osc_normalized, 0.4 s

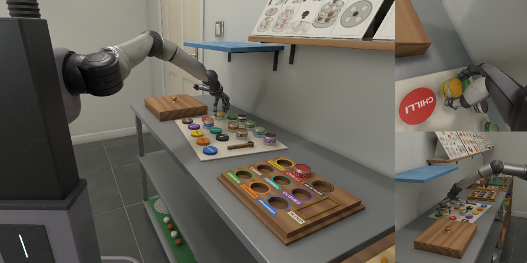R 537 -528 46, 0 0 -100, 72 -69 0, 57, tips 13 4 104, 20 74 105, 5 74 105, -9 34 55. Base. Camera -619 -427 416, 92 1 -38, 1 -100 0

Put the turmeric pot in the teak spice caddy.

[-0.003, 0.003, -0.002, 0.000, 0.000, 0.000, -0.29, 0.000, 0.032, 0.000, 0.000, -0.033, 0.000, 0.000, -0.023, 0.000, 0.000, 0.000, 0.000, 0.000, 0.000, 0.000]
